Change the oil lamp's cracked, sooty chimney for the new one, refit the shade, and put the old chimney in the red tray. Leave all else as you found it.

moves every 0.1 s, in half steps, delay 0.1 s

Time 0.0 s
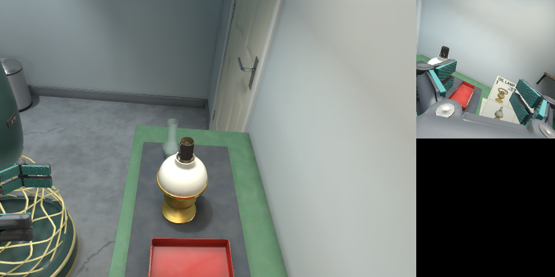C539 R445610330598507517517484403112e313686270

hold
R505500509500500503500
R512500518500500510496
R526498538500500518500
R541498559499500524497
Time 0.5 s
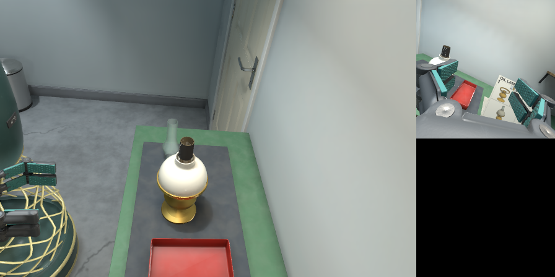C539 R448610334598514517519486403108e318678267

R551498574499500527500
R554498580500500528500
R552498582499500527497
R554498580499500527500
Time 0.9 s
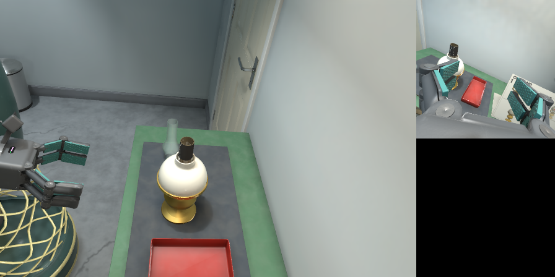C539 R459610350593533516521490403103e337648261

R554498580499500527497
R554498580499500527500
R554498580500502528497
R556500581500502528500
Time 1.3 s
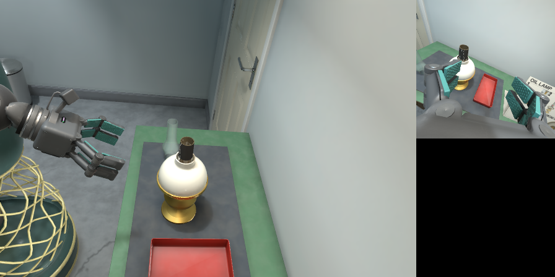C539 R471610367584552516522494403097e357617265

R558502582497500528497
R559506581497500528500
R558510577499502527496
R557518569499502527500
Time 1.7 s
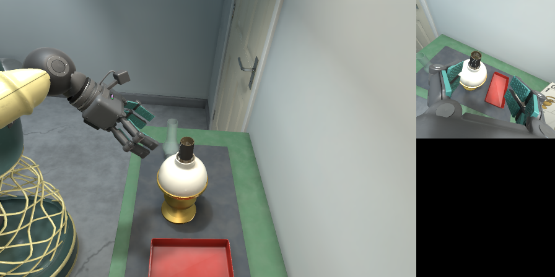C539 R485611385571569514522497402091e378592279

R549522556499502524497e574450558
R534522534500502518500
R519518513500500513500
R505508503
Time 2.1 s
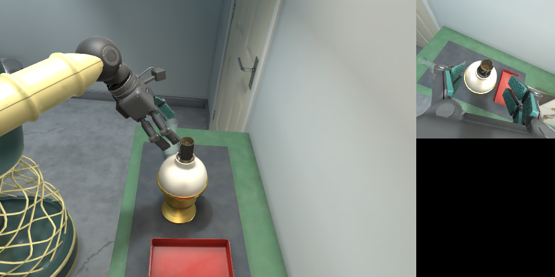C539 R493616393560579513521500402088e390584288

hold
hold
hold
R510512502500500500503
